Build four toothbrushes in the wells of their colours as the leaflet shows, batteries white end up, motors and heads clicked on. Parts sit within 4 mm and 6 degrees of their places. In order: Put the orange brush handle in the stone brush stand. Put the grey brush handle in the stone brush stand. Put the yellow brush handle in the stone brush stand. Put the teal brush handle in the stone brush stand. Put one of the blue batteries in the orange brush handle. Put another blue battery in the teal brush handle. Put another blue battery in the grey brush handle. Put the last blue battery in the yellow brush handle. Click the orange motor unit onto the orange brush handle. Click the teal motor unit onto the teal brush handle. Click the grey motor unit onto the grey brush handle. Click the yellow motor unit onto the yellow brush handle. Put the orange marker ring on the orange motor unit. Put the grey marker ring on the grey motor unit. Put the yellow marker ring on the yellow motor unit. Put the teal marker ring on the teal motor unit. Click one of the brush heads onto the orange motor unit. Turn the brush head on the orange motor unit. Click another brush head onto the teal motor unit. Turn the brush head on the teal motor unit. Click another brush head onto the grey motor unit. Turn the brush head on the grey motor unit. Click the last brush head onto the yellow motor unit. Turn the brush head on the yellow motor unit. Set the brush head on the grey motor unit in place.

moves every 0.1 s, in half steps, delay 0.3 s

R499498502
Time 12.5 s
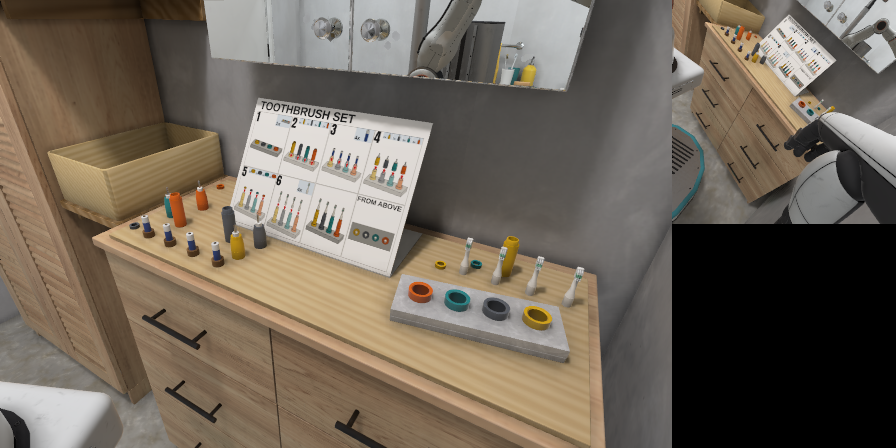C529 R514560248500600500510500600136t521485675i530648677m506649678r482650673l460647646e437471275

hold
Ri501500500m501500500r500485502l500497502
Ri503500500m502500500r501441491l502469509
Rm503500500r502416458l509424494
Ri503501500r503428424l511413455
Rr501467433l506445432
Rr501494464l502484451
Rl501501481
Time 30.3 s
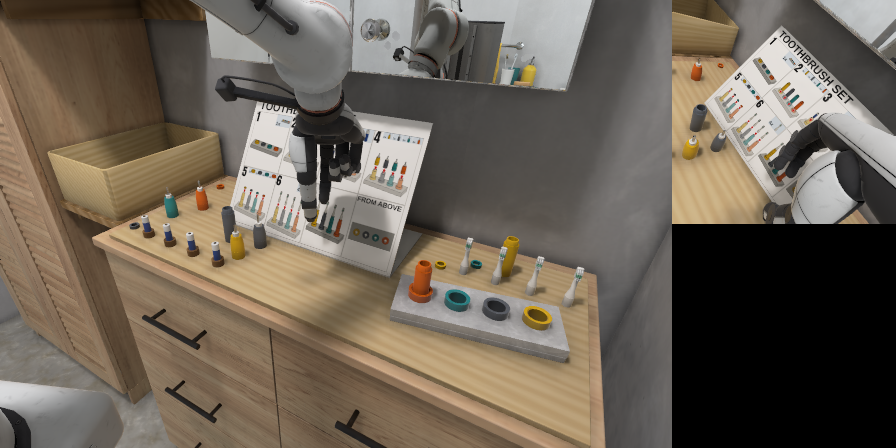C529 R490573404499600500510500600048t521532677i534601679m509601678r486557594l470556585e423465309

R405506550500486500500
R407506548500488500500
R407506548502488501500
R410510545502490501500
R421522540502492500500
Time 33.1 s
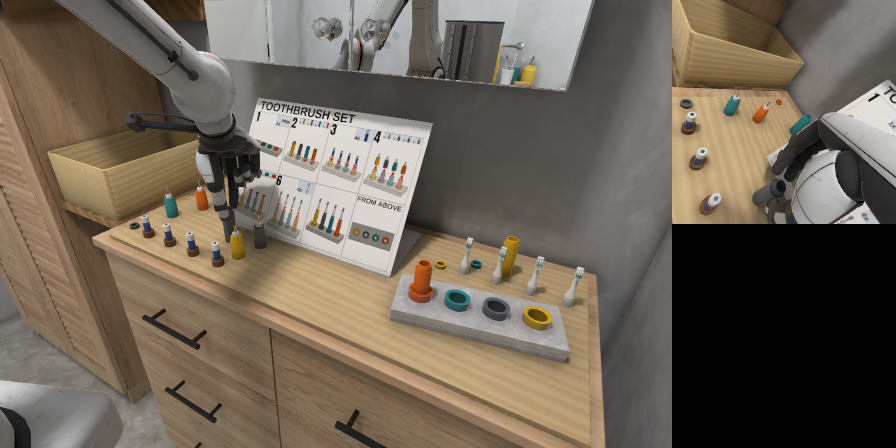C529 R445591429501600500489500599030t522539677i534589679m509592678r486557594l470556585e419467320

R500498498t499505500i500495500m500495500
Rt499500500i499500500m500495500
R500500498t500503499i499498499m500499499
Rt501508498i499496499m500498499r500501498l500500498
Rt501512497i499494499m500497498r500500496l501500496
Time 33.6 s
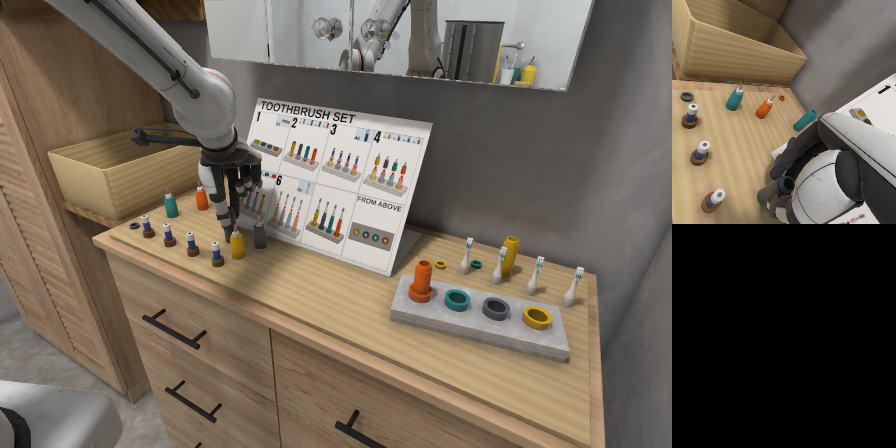C529 R445594429501600500489500599019t521544677i534582679m509586678r486557594l470556585e420468322

Rt501510497r500500496l501501496
R500496498t501510498i499494498m500495498r500500496l501501496
R500486498r500500496l501501496
R500470498t501510498r500500496
R503450497r500501496l500501497
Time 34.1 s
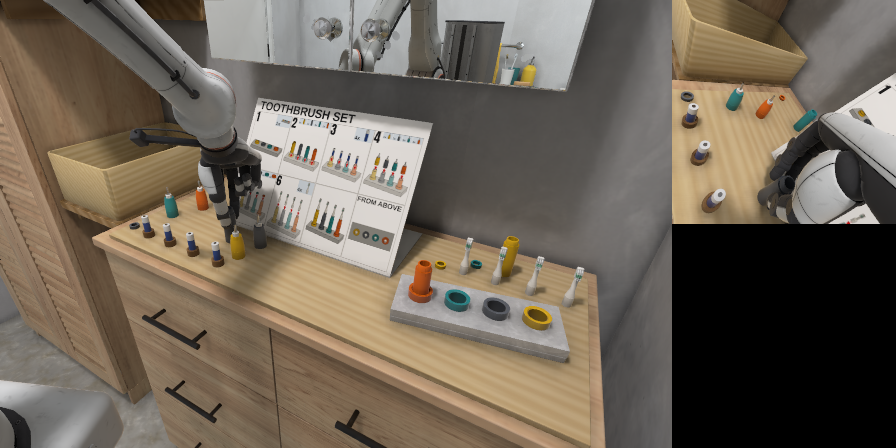C529 R445594429501600500489500599017t521545676i534582679m509586678r486557590l470556581e420468322

R508436492500502500500t501511497r500501496l500501497
R526426479500504500500t501512497i499494498m500494498r499501496l500501497
R545422466500506500500t501513497r499501496l500501497
R564440451498506500500t501513496l500501497
R582462440498506500500i498493498m499493497r500502498
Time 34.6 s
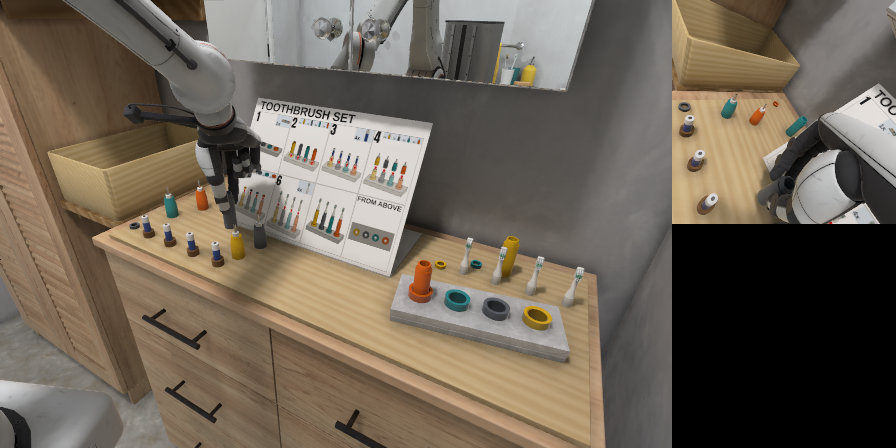C529 R447581427501600501490499600017t521545677i534581678m509586678r486558583l470558575e417465313

R592484440498508500500
R598494445498508500500
R601500450498508500500r499502499
R605502457498508500500
R604504464498508499500
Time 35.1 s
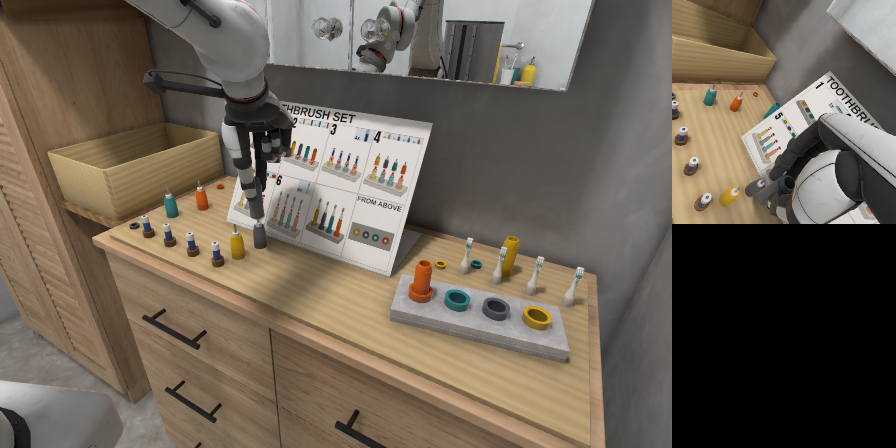C529 R466572414501600501496499600016t521546676i534581678m508586678r486560580l469559572e416464306

R607506467498508499500
R606506469500508498500
R607506473500510498500
R605506474500510498500
R605508474500508498500
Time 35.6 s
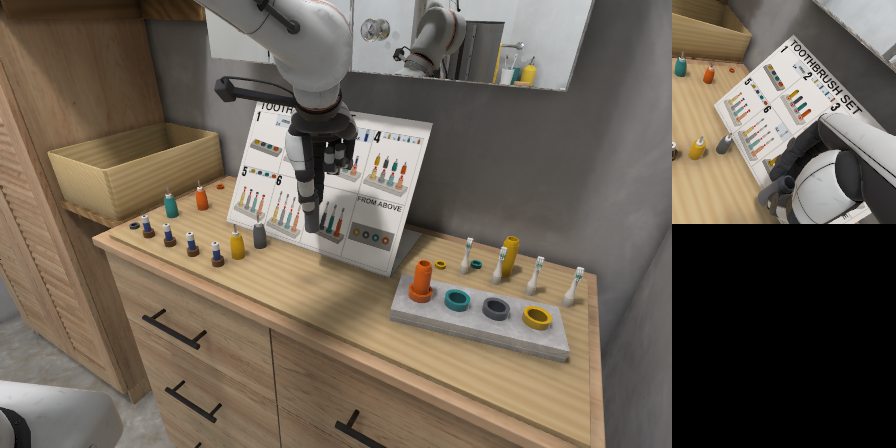C529 R494572404500600500503500600016t521545676i534581678m508586678r485561579l469559572e424466310

R604508472500508498500
R602506470500510498500
R600504465500510498500
R601504458500508498500
R598506453499508496500
